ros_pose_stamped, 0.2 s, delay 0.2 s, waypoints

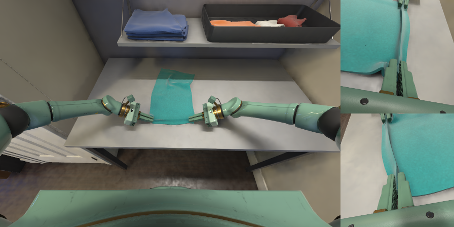R 467 -109 18, 3 85 -52, 100 -3 2, 5. L 465 102 18, -3 -85 -52, -100 3 1, 5. Base. Head 0 56. Camera 135 0 564, 56 0 -83, 0 -100 0
right_pose: {position: {x: 0.4670, y: -0.1089, z: 0.0177}, orientation: {x: -0.622, y: -0.611, z: -0.356, w: 0.337}}
right_gripper: {position: 0.0047}
left_pose: {position: {x: 0.4653, y: 0.1018, z: 0.0177}, orientation: {x: 0.610, y: -0.623, z: 0.337, w: 0.356}}
left_gripper: {position: 0.0048}
base: {forward: 0.0000, left: 0.0000, turn_left: 0.000}
head: {pan: 0.002, tilt: 0.979}

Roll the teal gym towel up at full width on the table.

right_pose: {position: {x: 0.4692, y: -0.1111, z: 0.0401}, orientation: {x: -0.614, y: -0.590, z: -0.376, w: 0.366}}
right_gripper: {position: 0.0000}
left_pose: {position: {x: 0.4660, y: 0.1037, z: 0.0396}, orientation: {x: 0.602, y: -0.601, z: 0.361, w: 0.382}}
left_gripper: {position: 0.0000}
base: {forward: -0.0002, left: 0.0000, turn_left: 0.001}
head: {pan: 0.004, tilt: 0.979}
